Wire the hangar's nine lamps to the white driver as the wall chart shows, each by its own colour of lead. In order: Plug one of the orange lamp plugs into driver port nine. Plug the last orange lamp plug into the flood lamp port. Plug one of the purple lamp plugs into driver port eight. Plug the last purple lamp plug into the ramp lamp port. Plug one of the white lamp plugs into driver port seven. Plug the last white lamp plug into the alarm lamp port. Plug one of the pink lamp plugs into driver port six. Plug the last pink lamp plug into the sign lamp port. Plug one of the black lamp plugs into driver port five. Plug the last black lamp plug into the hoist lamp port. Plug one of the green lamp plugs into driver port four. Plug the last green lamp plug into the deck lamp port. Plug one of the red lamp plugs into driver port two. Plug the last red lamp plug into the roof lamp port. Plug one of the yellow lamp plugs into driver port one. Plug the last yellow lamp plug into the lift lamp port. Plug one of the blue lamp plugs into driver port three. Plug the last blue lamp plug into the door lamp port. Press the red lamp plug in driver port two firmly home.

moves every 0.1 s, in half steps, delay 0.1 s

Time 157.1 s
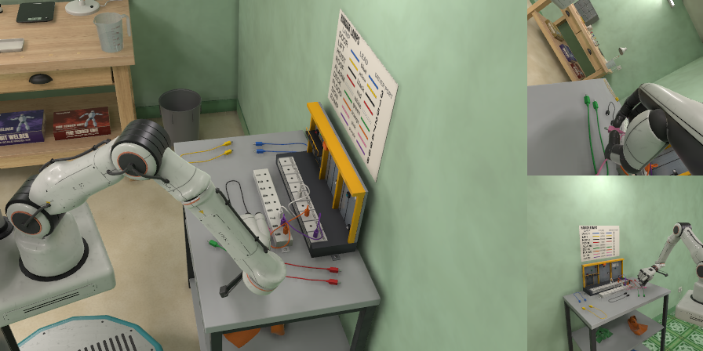C540 R505791526520579558455455577000t525551654i527579656m509564589r486561579l469559572e448673479

R503494513518530494500t502513495i501487493
R505494515516530493500t503513494i502487492
R505492515516532493500t503514494
R505492517514532493500t502510496i502490495
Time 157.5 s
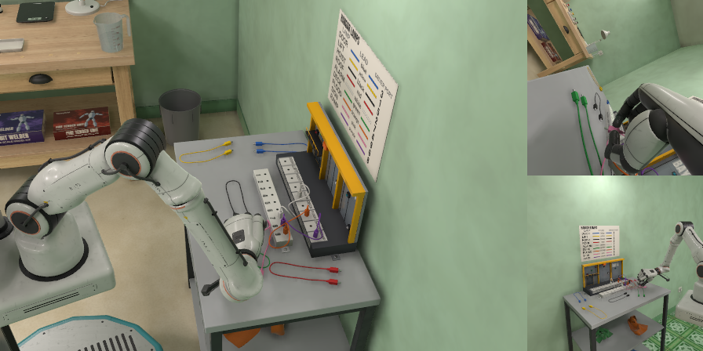C540 R508789529538571560472447580000t525551654i527579656m509564589r486561579l469559572e446671477

R505492517510534492500t502511495i501489494
R506492520508534491500t502512494i501488493
R506492522504534491500t502514494i502487493
R507492524500532490500
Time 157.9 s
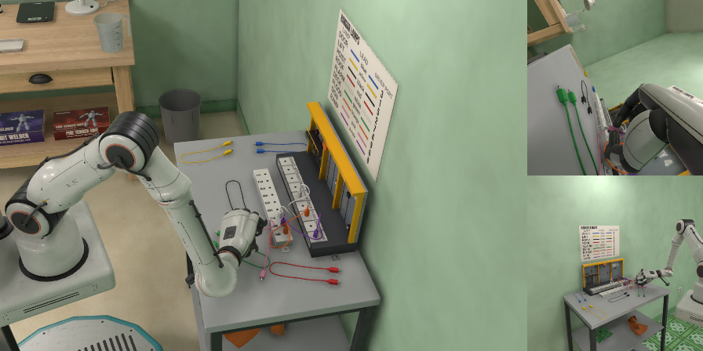C540 R511788532554565553487444582000t525551654i526579656m509564589r486561579l469559572e444668479

R507490526496532489500
R509488526492532488500i503487492
R508488528487530485500
R510488531485528485500
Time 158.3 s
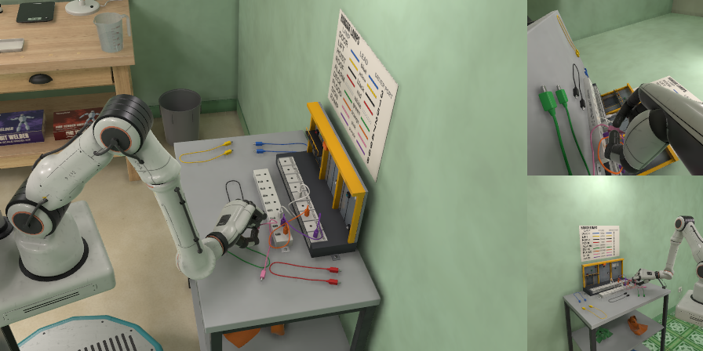C540 R514786537570562535504448585000t525551654i527579657m509564589r486561579l469559572e440663486

R510488531483526484500
R512488531479526483500
R511488533477524483500
R511488535477522485500
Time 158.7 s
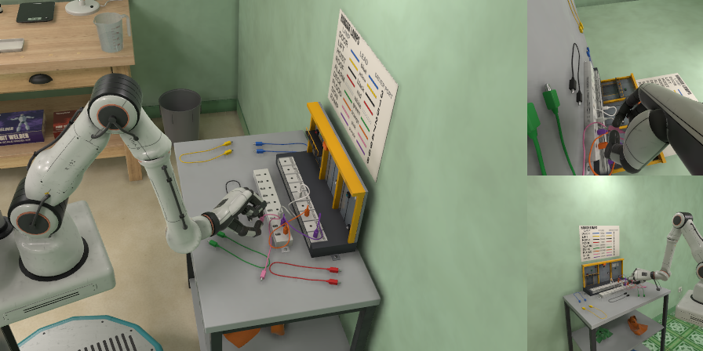C540 R518783542581557511516459590000t525552654i527579657m509564589r486561579l469559572e434658498

R513486533476522487500
R515484536476524487500
R514484538476524489500
R516486538477526491500
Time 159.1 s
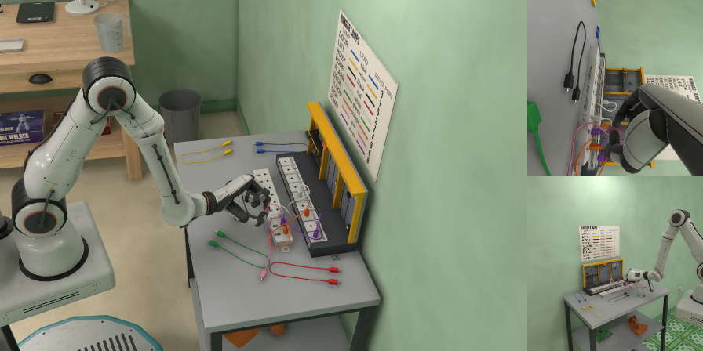C540 R521781548586549486530474592000t525552654i527579657m509564589r486561579l469559572e428656510

R518484541479526493500
R518484543482528496500
R520482543486532499500
R518486541491532504500
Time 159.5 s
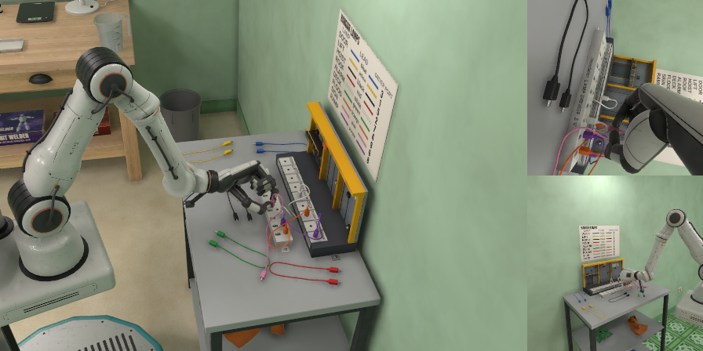C540 R525778554582543461549486586000t525552654i527579657m509564589r486561579l469559572e423656522

R516490538494530509500
R515494536498526510500
R514494532502524511500t503513494
R511500523504518509500
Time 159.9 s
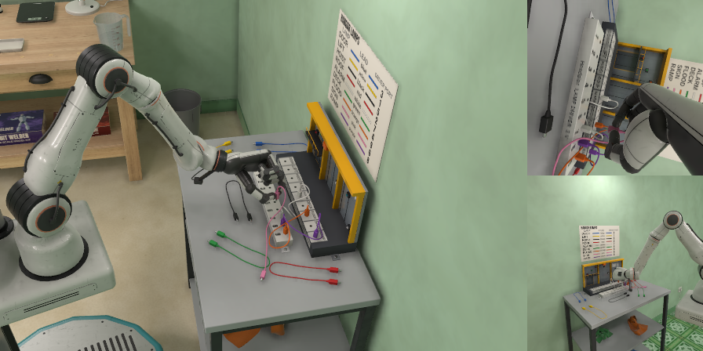C540 R528777561568546443567493574000t525552654i527579657m509564589r486561579l469559572e421659531

R509506516505512507500
R504508509503508507500t503512494i501488493
R501504504t503510495i501489494
Rt502506498i500494497m500500499l500501499
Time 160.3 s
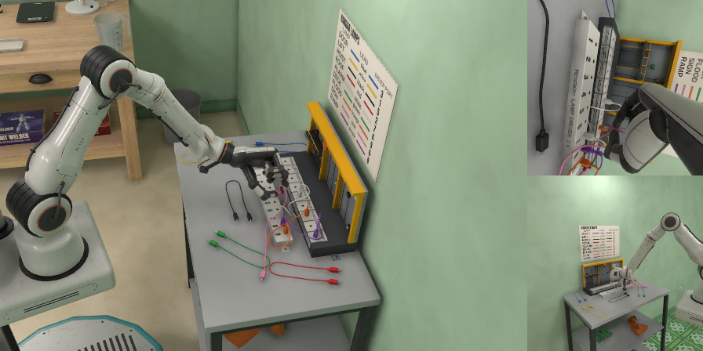C540 R530779564559551437574496567000t526551654i526579656m509564589r486561579l469559572e423662535

Rt501506498
hold
R500498498l501499500
hold
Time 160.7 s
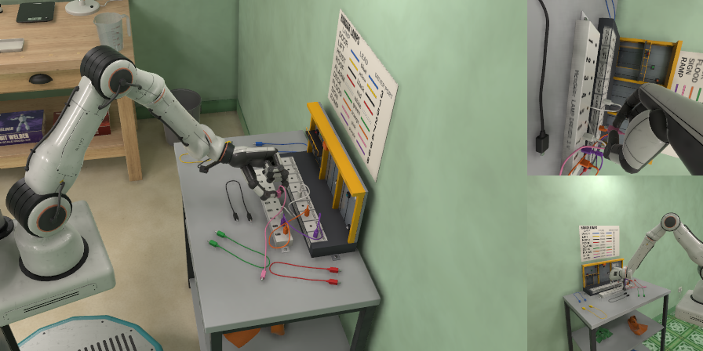C540 R530779564559551438574496567000t526551654i526579657m509564588r486561579l468560572e422662534

R502496498
hold
hold
hold
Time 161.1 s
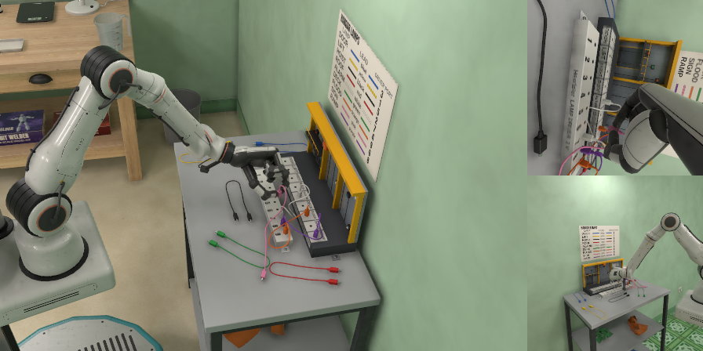C540 R530779564559551438574496567000t526551655i526579657m509564588r486561579l469559572e423662534

hold
hold
hold
hold
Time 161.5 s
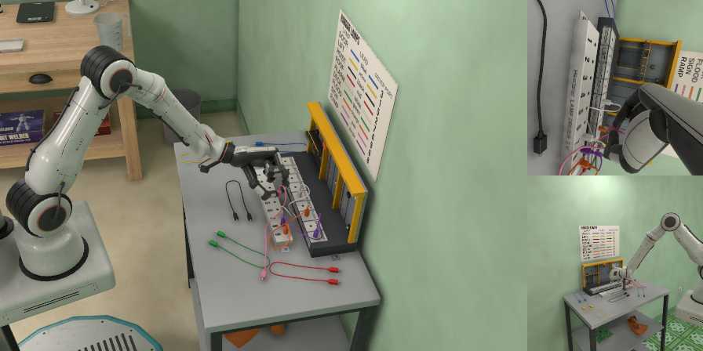C540 R530779564560551438574496567000t526551655i526579657m509564588r486561579l469559572e423662534

hold
hold
hold
hold
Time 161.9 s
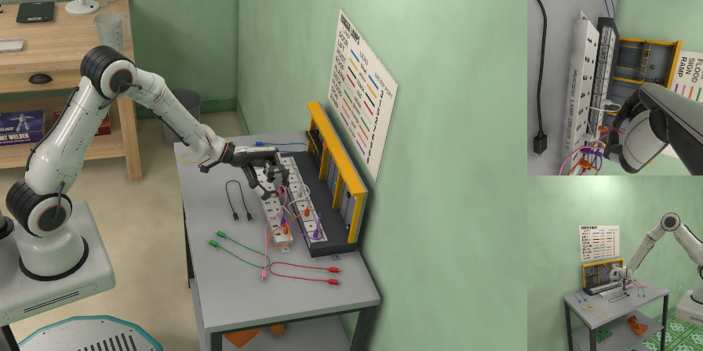C540 R530779564560551438574496567000t526551655i526579657m509564588r486561579l469559572e423662534

hold
hold
hold
hold
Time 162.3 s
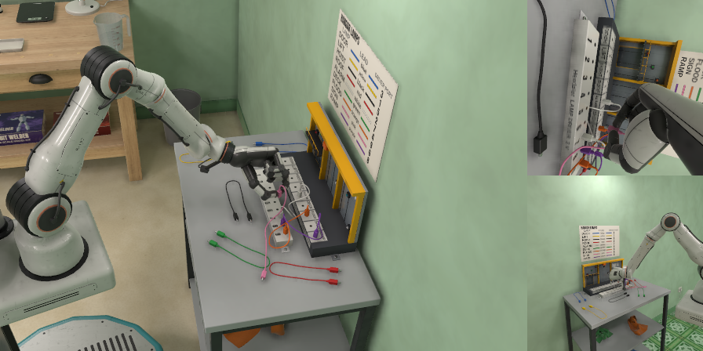C540 R530779564560551438574496567000t526551655i526579657m509564588r486561579l469559572e423662534

hold
hold
hold
hold
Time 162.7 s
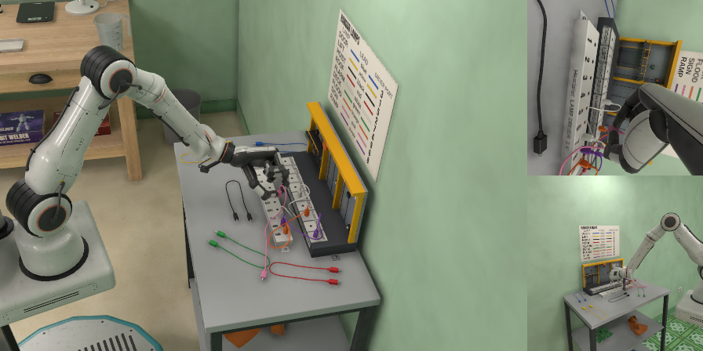C540 R530779564560551438574496567000t526551655i526579657m509564588r486561579l469559572e423662534

hold
hold
hold
hold
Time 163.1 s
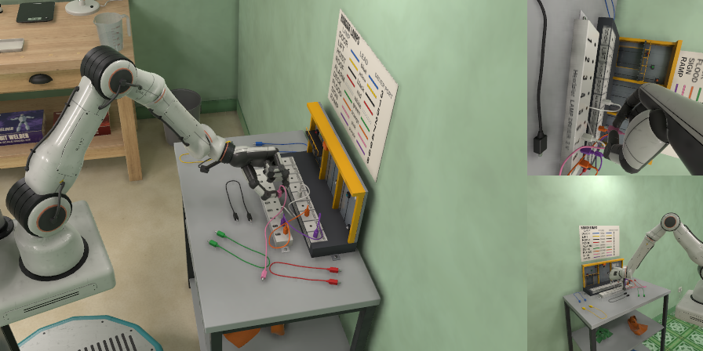C540 R530779564560551438574496567000t526551655i526579657m509564588r486561579l469559572e423662534

hold
hold
hold
hold
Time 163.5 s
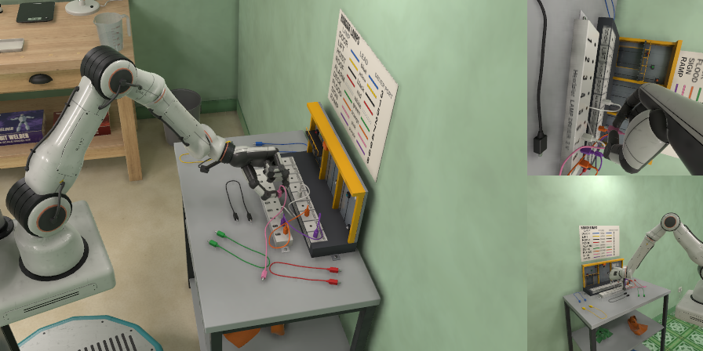C540 R530779564560551438574496567000t526551655i526579657m509564588r486561579l469559572e423662534

hold
hold
hold
hold
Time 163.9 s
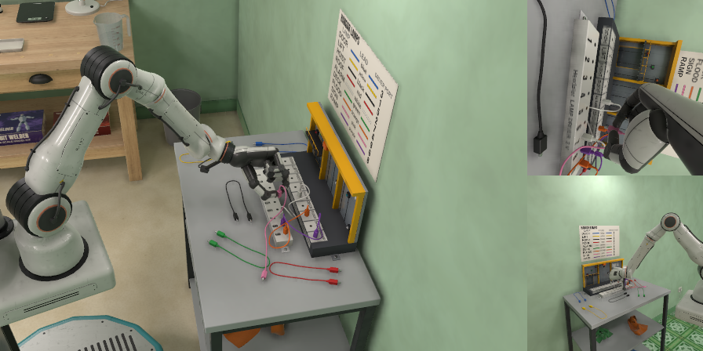C540 R530779564560551438574496567000t526551655i526579657m509564588r486561579l469559572e423662534

hold
hold
hold
Rt500506497m500500501
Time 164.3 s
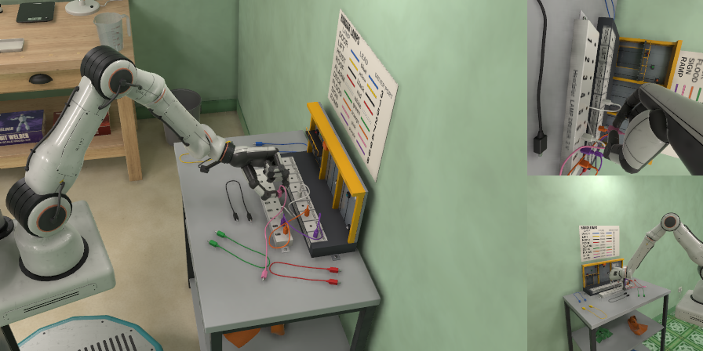C540 R530779564560551438574496567000t526551655i526579657m509564588r486561579l469559572e423662534

hold
hold
hold
hold
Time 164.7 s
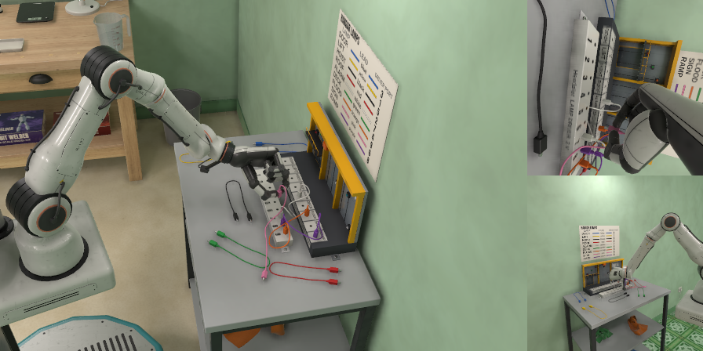C540 R530779564560551438574496567000t525551654i526579657m509564589r486561579l469559572e423662534

hold
hold
hold
hold
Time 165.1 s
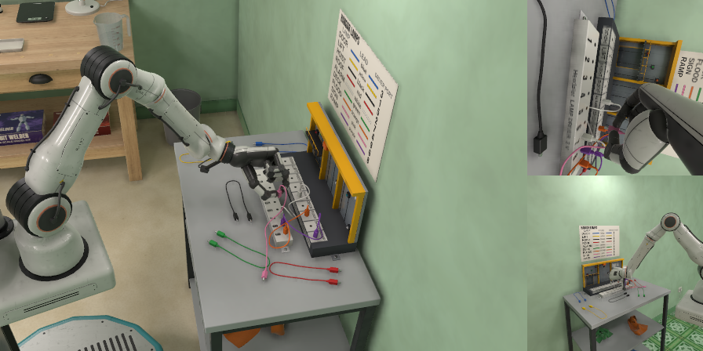C540 R530779564560551438574496567000t525551654i526579657m509564589r486561579l469559572e423662534

hold
hold
hold
hold
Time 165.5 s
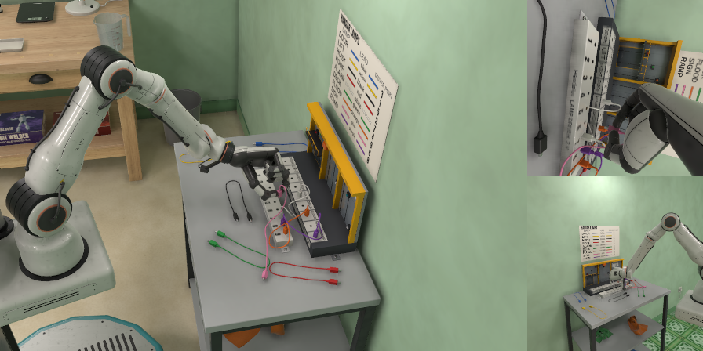C540 R530779564560551438574496567000t525551654i526579657m509564589r486561579l469559572e423662534

hold
hold
hold
hold
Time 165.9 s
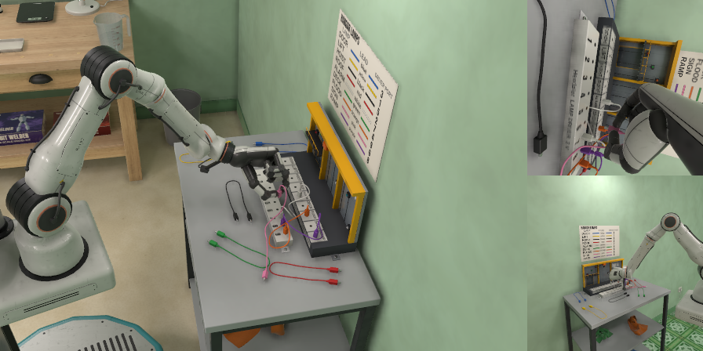C540 R530779564560551438574496567000t525551654i526579657m509564589r486561579l469559572e423662534

hold
hold
hold
hold
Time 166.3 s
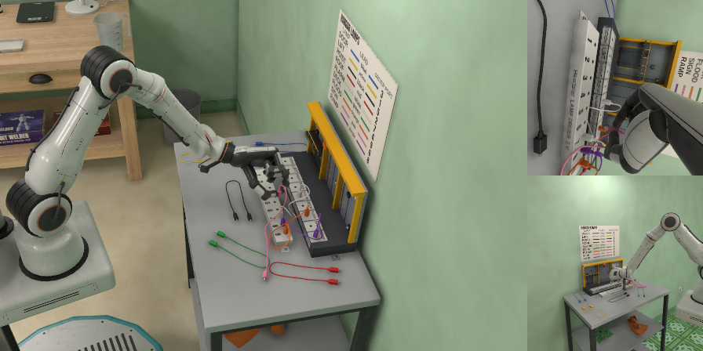C540 R530779564560551438574496567000t525551654i526579657m509564589r486561579l469559572e423662534

hold
hold
hold
hold
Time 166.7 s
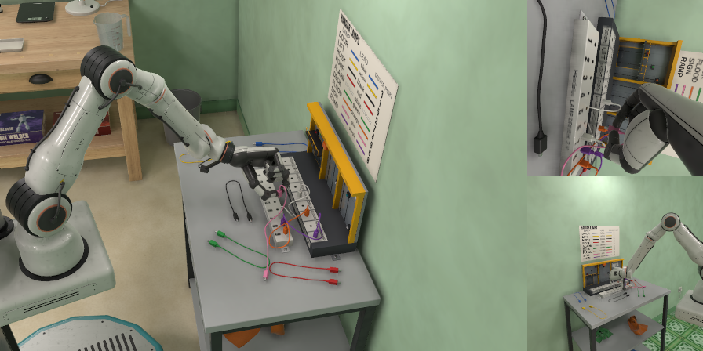C540 R530779564560551438574496567000t525551654i526579657m509564589r486561579l469559572e423662534

hold
hold
hold
hold
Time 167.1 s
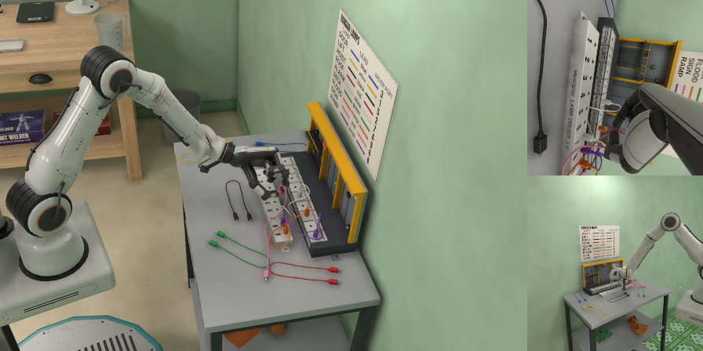C540 R530779564560551438574496567000t525551654i526579657m509564589r486561579l469559572e423662534

hold
hold
hold
hold
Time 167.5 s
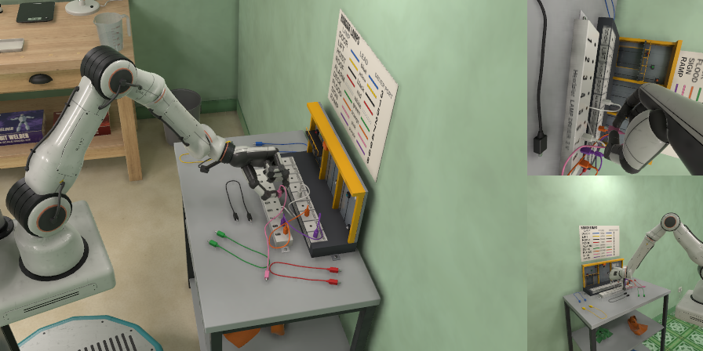C540 R530779564560551438574496567000t525551654i526579657m509564589r486561579l469559572e423662534

R498514498t500507497i501493497
R498532498498500500500t500509496i501492496
R500538498496500499500t501510495i502491495
R500532498496500499500t501509496i502492495
